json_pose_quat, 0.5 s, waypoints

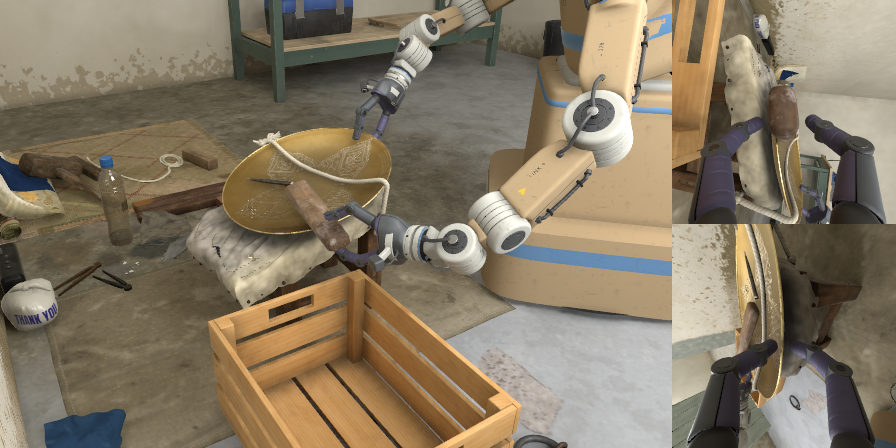R 556 162 345, 39 62 -68, -36 -58 -73, 14, tips 0 -16 146, 0 15 146. L 531 520 297, 93 -32 -17, 19 4 98, 49, tips 0 33 146, 0 -32 147. Camera 325 1397 807, 20 -85 -48, -97 -23 0
{"right": {"position": [0.556, 0.162, 0.345], "rotation": [0.381, -0.882, 0.253, -0.113], "gripper": 0.014, "thumb": [0.000, -0.016, 0.146], "index": [0.000, 0.015, 0.146]}, "left": {"position": [0.531, 0.520, 0.297], "rotation": [0.542, 0.600, 0.474, 0.349], "gripper": 0.049, "thumb": [0.000, 0.033, 0.146], "index": [0.000, -0.032, 0.147]}}

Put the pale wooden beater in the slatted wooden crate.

{"right": {"gripper": 0.000, "thumb": [0.000, -0.012, 0.145], "index": [0.000, 0.006, 0.147]}, "left": {"position": [0.537, 0.517, 0.296], "rotation": [0.541, 0.600, 0.475, 0.349], "gripper": 0.044, "thumb": [0.000, 0.029, 0.146], "index": [0.000, -0.028, 0.147]}}
